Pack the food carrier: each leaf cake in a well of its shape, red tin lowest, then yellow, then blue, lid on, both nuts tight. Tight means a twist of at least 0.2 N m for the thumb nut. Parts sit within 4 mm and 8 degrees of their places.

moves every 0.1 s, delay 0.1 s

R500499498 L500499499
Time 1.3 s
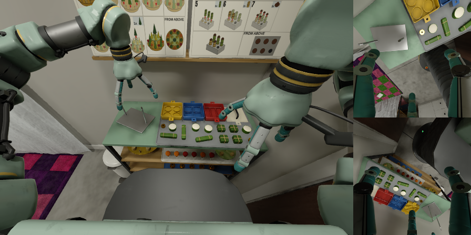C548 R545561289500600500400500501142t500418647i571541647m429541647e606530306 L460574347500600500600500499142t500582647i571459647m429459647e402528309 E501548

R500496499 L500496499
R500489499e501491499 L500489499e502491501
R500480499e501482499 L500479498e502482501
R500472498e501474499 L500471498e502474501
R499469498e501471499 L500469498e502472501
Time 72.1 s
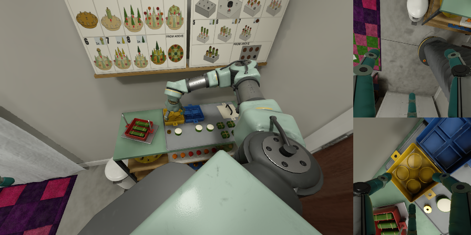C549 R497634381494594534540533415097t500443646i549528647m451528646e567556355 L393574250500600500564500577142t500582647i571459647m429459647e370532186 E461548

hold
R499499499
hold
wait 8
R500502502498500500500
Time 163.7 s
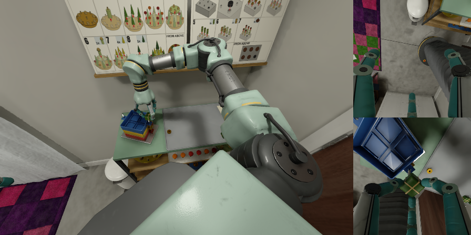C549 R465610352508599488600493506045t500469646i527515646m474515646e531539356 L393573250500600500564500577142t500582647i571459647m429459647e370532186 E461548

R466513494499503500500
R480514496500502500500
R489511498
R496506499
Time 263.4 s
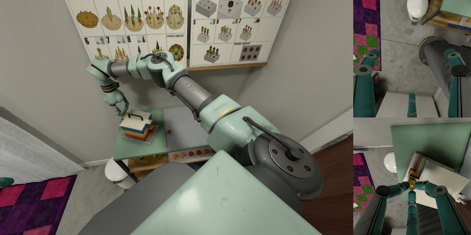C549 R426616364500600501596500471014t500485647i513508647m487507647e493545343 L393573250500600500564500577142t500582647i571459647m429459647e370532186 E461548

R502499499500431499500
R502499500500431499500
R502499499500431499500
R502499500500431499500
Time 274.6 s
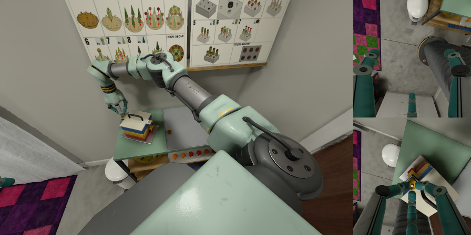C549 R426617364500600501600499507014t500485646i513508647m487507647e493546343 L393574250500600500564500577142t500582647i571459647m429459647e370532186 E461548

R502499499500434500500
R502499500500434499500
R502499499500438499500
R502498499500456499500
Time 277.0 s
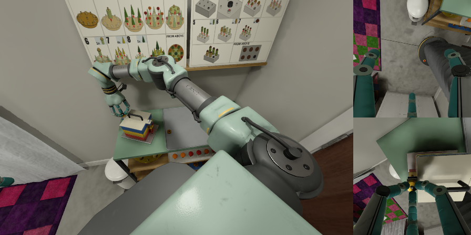C549 R426618365500600502560502420014t500485646i514507647m488508646e493548344 L393573250500600500564500577142t500582647i571459647m429459647e370532186 E461548

R501503499500566501500t500500501
R502503499500566501500t500499501i498502500
R502503500500566501500i498502499m497498501
R502503500500567501500t500499500m497498501
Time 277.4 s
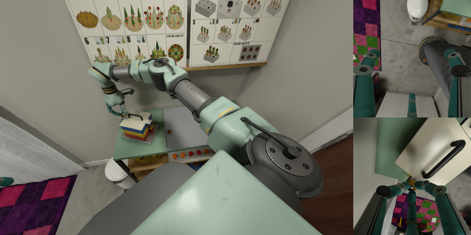C549 R426618365500600502485502401013t500485647i513507647m487507647e493550344 L393573250500600500564500577142t500582647i571459647m429459647e370532186 E461548

R502503500500567501500
R502503500500567501500
R502503500500567501500
R503503500500567501500m497499501
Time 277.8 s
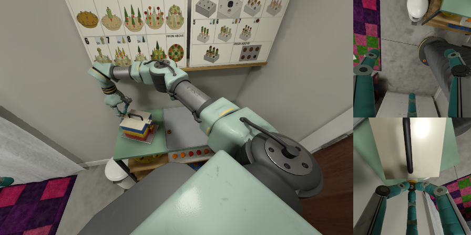C549 R425618365500600502419501441013t500485647i512509646m487507647e494551344 L393573250500600500564500577142t500582647i571459647m429459647e370532186 E461548

R503502500500563501500t500495500i504502501m493502501
R503497499500545501500t500488500i509505501m489506500
R502490499t500487500i511506501m489506500
R502480499t500493500i509505501m494505500
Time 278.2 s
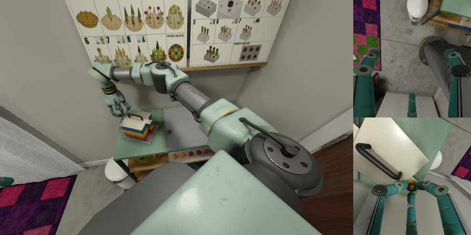C549 R426618364500600502400500503027t500478647i517511646m480509647e494553344 L393573250500600500564500577142t500582647i571459647m429459647e370532186 E461548

R502473499500502500500t500500501i503501500m500502500
R502478499t500503500i499499500m503500500
Ri498498500
R502496499
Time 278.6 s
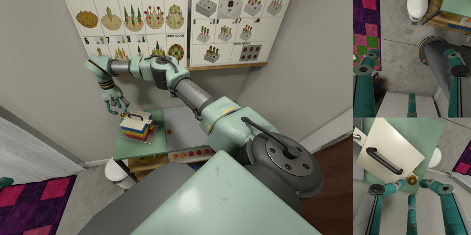C549 R426611364500600502400500507034t500475647i522513647m478512647e494549344 L393573250500600500564500577142t500582647i571459647m429459647e370532186 E461548

hold
hold
R507496499501498501500t500497500i503501500m498502500
R514493498501495501500
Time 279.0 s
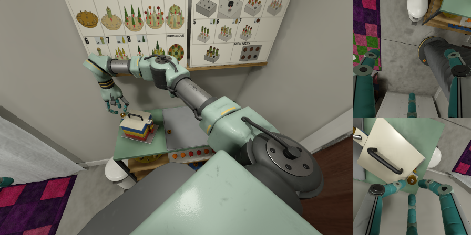C549 R426611364500600502400500507032t500476647i521512647m479512647e494548344 L393573250500600500564500577142t500582647i571459647m429459647e370532186 E461548

R528492496500489500500
R541495495499484500500
R551498494499480499500
R555499493499478499500
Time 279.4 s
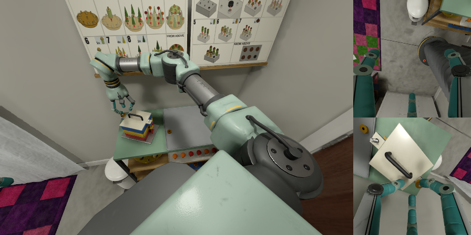C549 R435609363499600502400499493038t500473647i523513647m477513647e504547349 L393573250500600500564500577142t500582647i571459647m429459647e371532186 E461548

R555499493499478499500
R554500493498478499500
R554505493499478499500
R554513493499477499500
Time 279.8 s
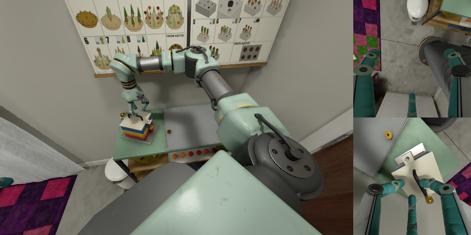C549 R454609361500600502406500467038t500473647i524513647m477513647e522545355 L393573250500600500564500577142t500582647i571459647m429459647e370532186 E461548

R554522493499477500500
R554529493499478500500
R551536493499479500500
R548541493499481499500
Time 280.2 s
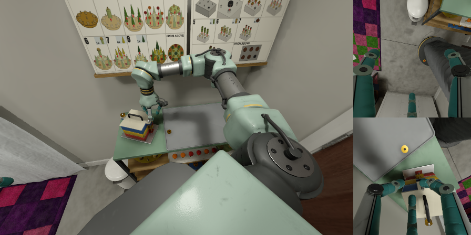C549 R472618359499600501418500443038t500473647i524513647m477513647e540548358 L393573250500600500564500577142t500582647i571459647m429459647e370532186 E461548

R541544494499483499500
R535544495500486500500
R528539495500489500500
R522531496500491500500
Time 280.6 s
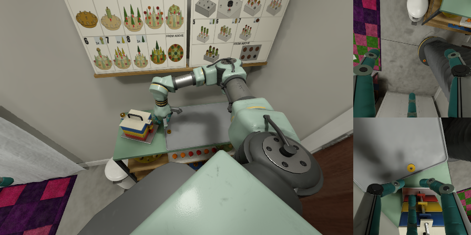C549 R485631357500600500430500429038t500473647i524513647m477513647e553555357 L393573250500600500564500577142t500582647i571459647m429459647e370532186 E461548

R515521497500494500500
R510513498500496500500
R505506499500498500500
R502502499
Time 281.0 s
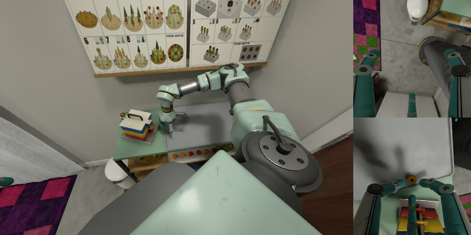C549 R491641356500600500437500423038t500473647i524513647m477513647e558560356 L393573250500600500564500577142t500582647i571459647m429459647e370532186 E461548

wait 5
R500499499
hold
hold
hold
hold
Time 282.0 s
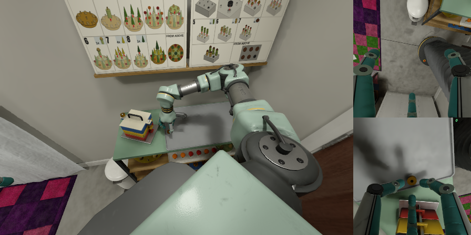C549 R491641356500600500437500422038t500473647i524513647m477513647e558560356 L393573250500600500564500577142t500582647i571459647m429459647e370532186 E461548

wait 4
R500503499500497500500
R500509500500495500500
R500517500500493500500
R501523500500493500500
R501522499
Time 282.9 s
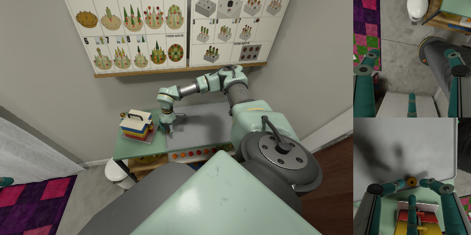C549 R491644357500600500441500419038t500473647i524513647m477513647e557562356 L393573250500600500564500577142t500582647i571459647m429459647e370532186 E461548

R501517499
hold
hold
hold
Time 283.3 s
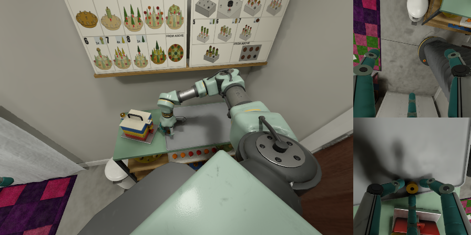C549 R491651357500600500444500417037t500473647i524513647m477513647e556565356 L393573250500600500564500577142t500582647i571459647m429459647e370532186 E461548

Rt500504500i496498500m503498500
Rt500512500i489494500m510495500
Rt500503499i495497498m504498499
Rt500507497i491495496m509495496
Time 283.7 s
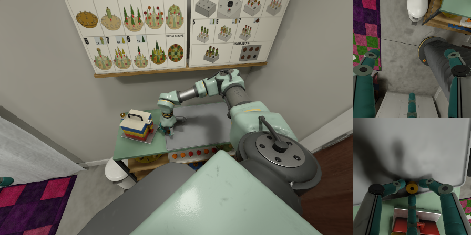C549 R491651357500600500444500417031t500477647i520512647m480512647e556565356 L393573250500600500564500577142t500582647i571459647m429459647e370532186 E461548

R501499499t500507497i491495495m509494495
Rt500505499i495497498m505497498
Ri495497498m505497498
Rt500505498i494496498m506496498
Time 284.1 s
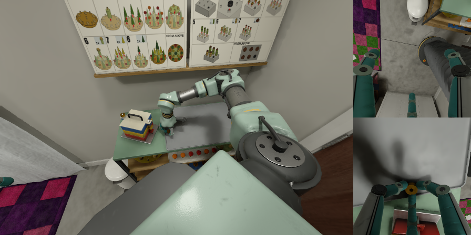C549 R491651356500600500444500417021t500480646i516509645m484509645e556566356 L393573250500600500564500577142t500582647i571459647m429459647e370532186 E461548

hold
hold
R500491500500498500500t500506498i493496497m507496497
R498483500500496500500
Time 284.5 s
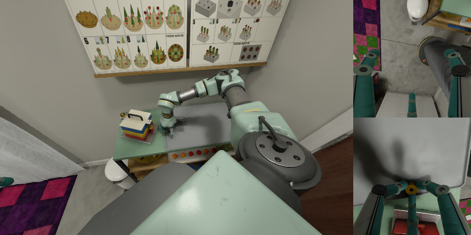C549 R491651356500600500444500417021t500480646i516509646m484509646e556566356 L393573250500600500564500577142t500582647i571459647m429459647e370532186 E461548

R494474499500490500500
R490470498500485500500t500506497i492496496
R486467497500480500500m507495496
R485465498500478500500i492495496e484475504
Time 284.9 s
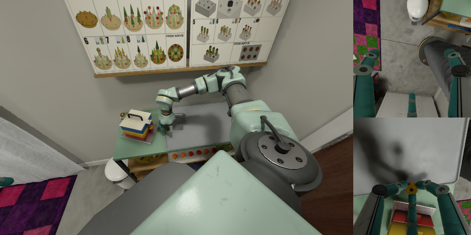C549 R489644356500600500453500412021t500481646i516509646m484510646e555561356 L393573250500600500564500577142t500582647i571459647m429459647e370532186 E461548

R484465498500477500500t500507497m508495496e486476503
R484464498500477500500e485476503
R485464498500477500500e485479502
R486466498500477500500e486479501
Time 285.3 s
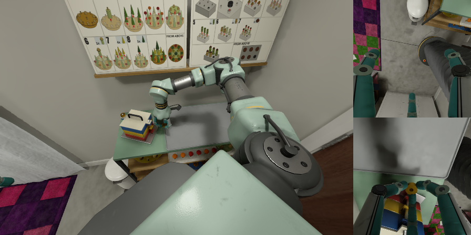C549 R483633356500600500478500402021t500481646i516509646m485509645e551554358 L393574250500600500564500577142t500582647i571459647m429459647e370532186 E461548

R485465498500477500500i491495496m508494496e484477500
R485467498500477500500t500508497
R485471498500477500500
R484474498500477500500
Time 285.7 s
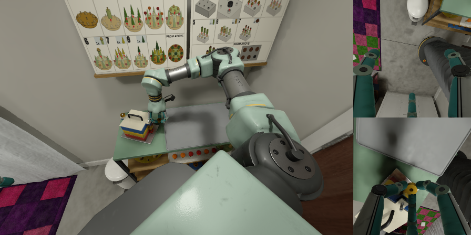C549 R478621355500600500506500400021t500481646i515509646m484509645e547545358 L393573250500600500564500577142t500582647i571459647m429459647e370532186 E461548

R485481498500477500500
R485487498500477500500
R485492499500477501500
R485495498500477501500
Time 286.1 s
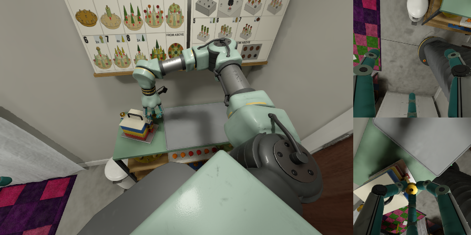C549 R472613355500600500533500406021t500481646i515509646m484509645e542539357 L393572250500600500564500577142t500582647i571459647m429459647e370531186 E461548

R486496498500478501500
R487497498500480500500
R489498499500483500500
R491500499500486500500
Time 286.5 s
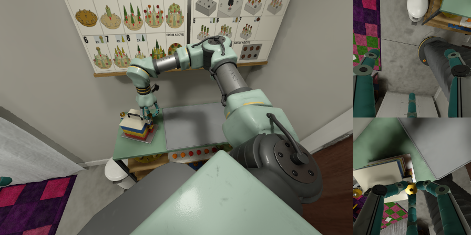C549 R467612355500600500557500418021t500481646i515509646m484509645e536538357 L393572250500600500564500577142t500582647i571459647m429459647e370531186 E461548

R494502499500490500500
R497503499500494500500
hold
hold
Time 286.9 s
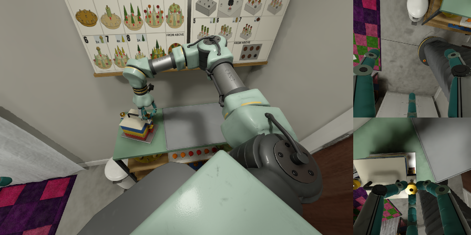C549 R464613355500600500568500427021t500481646i515509646m484509645e533538357 L393572250500600500564500577142t500582647i571459647m429459647e370531186 E461548

hold
R501499499
hold
Ri492494495
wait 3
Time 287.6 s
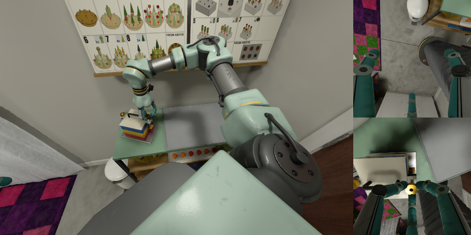C549 R464613354500600500569500427021t500481646i515509645m484509645e533538357 L393572250500600500564500577142t500582647i571459647m429459647e370531186 E461548

hold
R502500499
R503502500
R503504500
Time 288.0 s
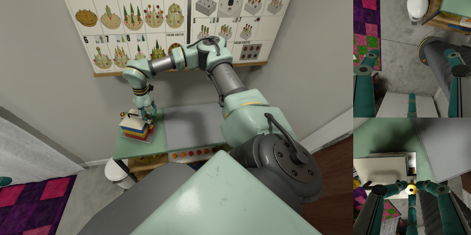C549 R464613354500600500569500427021t500481646i516509645m484509645e533538357 L393572250500600500564500577142t500582647i571459647m429459647e370531186 E461548

R503505500
R502505499
R501505499
R501504499
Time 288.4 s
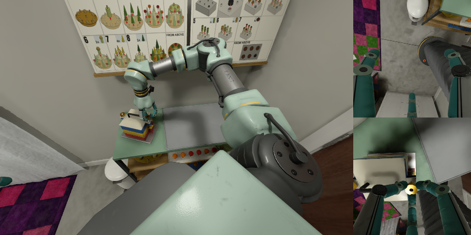C549 R465615355500600500569500427021t500481646i516509645m484509645e533539357 L393572250500600500564500577142t500582647i571459647m429459647e370531186 E461548

R501504499
R501504500
R501504500
R501505500
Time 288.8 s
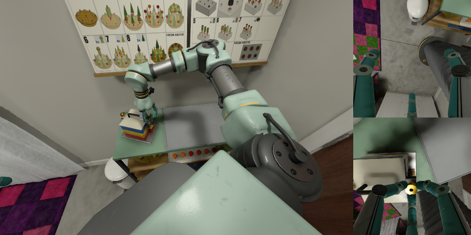C549 R465617354500600500569500427021t500481646i515509645m484509645e533541357 L393572250500600500564500577142t500582647i571459647m429459647e370531186 E461548

R502505499
R501504500
R501502500
R501501500
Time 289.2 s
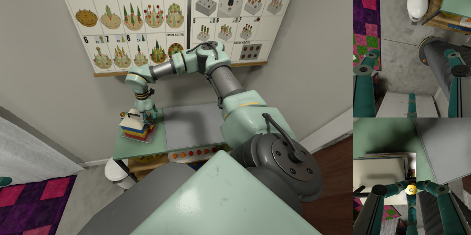C549 R465619354500600500569500427021t500481646i515509645m484509646e533542357 L393572250500600500564500577142t500582647i571459647m429459647e370531186 E461548

hold
hold
R501500500501518500500t500514493i484489491m516489491
R501500500501536500500t500523487i474484482m527484482
R502499500501549500500t500525485i471482479m529481478
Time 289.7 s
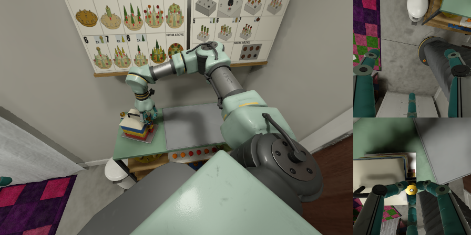C549 R464619355500600500565500424020t500481646i516509645m485510646e533542357 L393572250500600500564500577142t500582647i571459647m429459647e370531186 E461548

R502499500500553500500
R502499500500554500500
R502499500500552500500t500519490i478486485m521484485
R502499500500537500500t500507497i492495496m508494496
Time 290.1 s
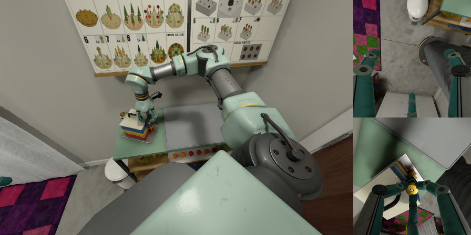C549 R465619354500600500511500401018t500482645i515508645m486510645e534545358 L393572250500600500564500577142t500582647i571459647m429459647e370531186 E461548

Rt500499500i501500500m499500500
Rt500498500i502501500m498501500
Rt500497500i502501500m498501500
Rm498501500
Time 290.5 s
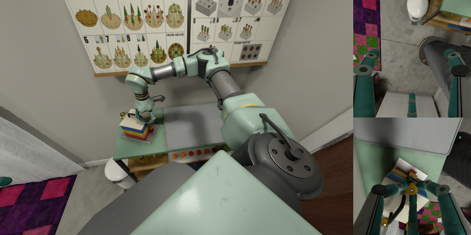C549 R465619354500600500479500402023t500480645i517510646m484512646e534547358 L393572250500600500564500577142t500582647i571459647m429459647e370531186 E461548

Rt500498500i501501500
Rt500499500
R501497500m500499499
R500491499
R500485499
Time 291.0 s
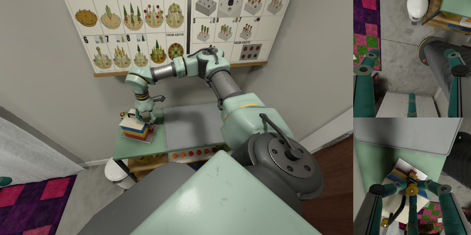C549 R465619355500600500479500402027t500478645i518511645m482513646e534547357 L393572250500600500564500577142t500582647i571459647m429459647e370531186 E461548

R500484499
R501487499500497500500t500502501i499499501m500498501
R501492499500478500500i498499501m500498502
R501496499500457500500t500503501i498498501m501498502e496489499
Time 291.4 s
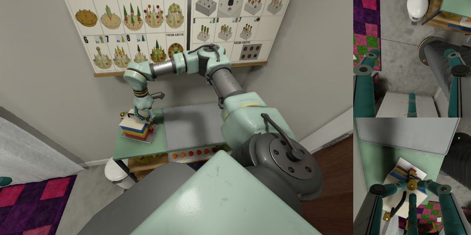C549 R464615354500600500481500402026t500479646i518511646m482511646e534544357 L393572250500600500564500577142t500582647i571459647m429459647e370531186 E461548

R501499499500441500500t500504500i496498500m503498500
R501499500500436500500t500505500i496498500m504497500
R501499500500434500500t500503499i496498498m504497498
R501499500500434500500t500510496i487492493m514492493
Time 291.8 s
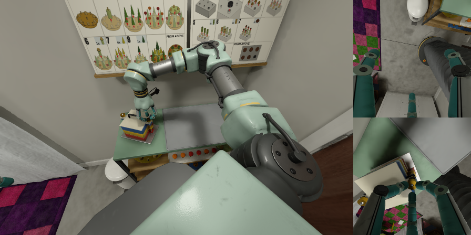C549 R464616354500600500547500412018t500484646i514508646m485509647e533541357 L393574250500600500564500577142t500582647i571459647m429459647e370532186 E461548

R501499499500434500500t500502499i497498498m503498498
R501498499500434501500t500507497i491495496m509495496
R501499499499434500500t500495503i506504504m494503504
R501498500499434500500t500501500i499499500m502499500
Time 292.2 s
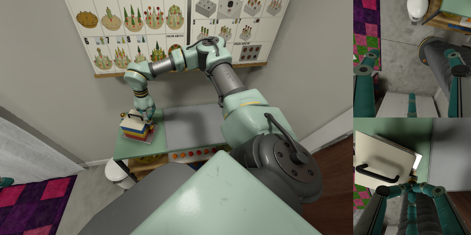C549 R464616354500600500596500471002t500490644i507504643m492504643e533538357 L393574250500600500564500577142t500582647i571459647m429459647e370532186 E461548

R501499500500434500500t500496503i506504504m495503504
R501499499500434501500t500498501i504502502m497502502
R501499499500434501500
R501498499500434500500
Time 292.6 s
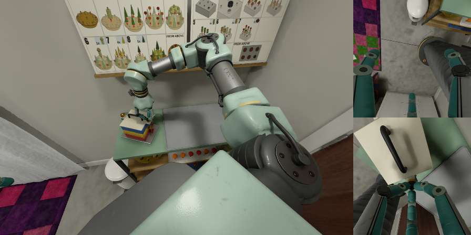C549 R464616354500600500588500548011t500486646i512507646m488506646e532536356 L393574250500600500564500577142t500582647i571459647m429459647e370532186 E461548

R501499500500434500500
R501499499500434500500
R501499499499434500500
R501498499500434500500
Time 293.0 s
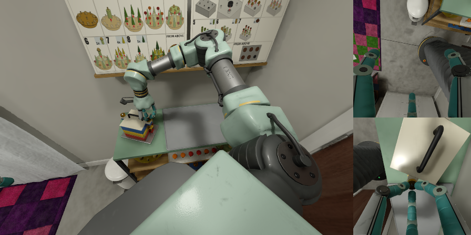C549 R464616354500600500527500596013t500485646i513507646m488507647e531534356 L393573250500600500564500577142t500582647i571459647m429459647e370532186 E461548

R502498500500434500500
R502500500500438500500
R501505500500456500500
R501509499500481500500
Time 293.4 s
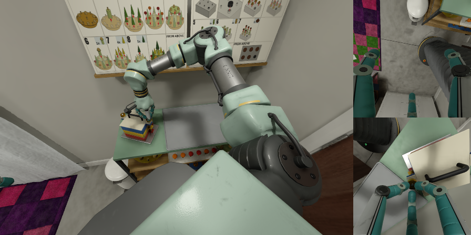C549 R464616355500600500453500588013t500485646i513507646m487507647e531532355 L393573250500600500564500577142t500582647i571459647m429459647e370532186 E461548

R501508499500516500500
R501505499500544500500
R502504499499562500500e499507501
R502504499499568500500i500502501m499500501
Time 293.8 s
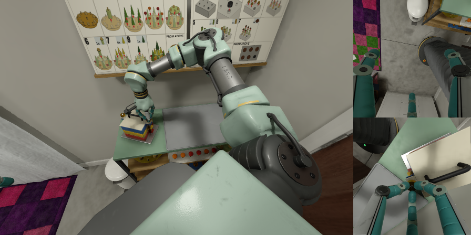C549 R464617355500600500471500596013t500485646i513506646m488508646e530533356 L393573250500600500564500577142t500582647i571459647m429459647e370532186 E461548

R502504498499570500500
R502504498500570500500m497499502
R502504498500571500500m496498502
R501504498500571500500
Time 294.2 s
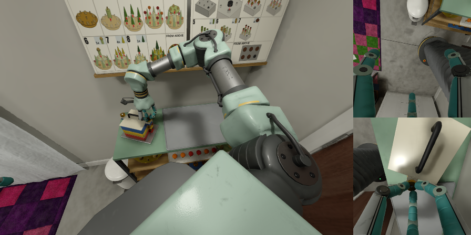C549 R464617355500600500550500587013t500485646i513508647m489509645e530534356 L393573250500600500564500577142t500582647i571459647m429459647e370532186 E461548

R501504498500571500500m495498502
R500504499500570501500m495497503
R500504499500570501500m494497503
R500504499500570501500
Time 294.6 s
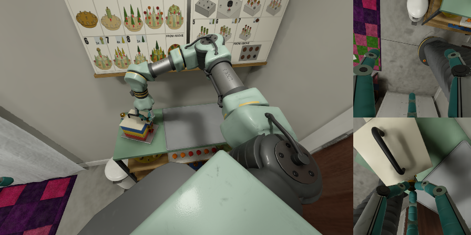C549 R464617355500600500598500521013t500485646i513508647m489509646e531537357 L393573250500600500564500577142t500582647i571459647m429459647e370532186 E461548

R501504499500571500500m494497503
R501504500500571500500m493497503
R501504500501571500500
R501504500501570500500m492497503
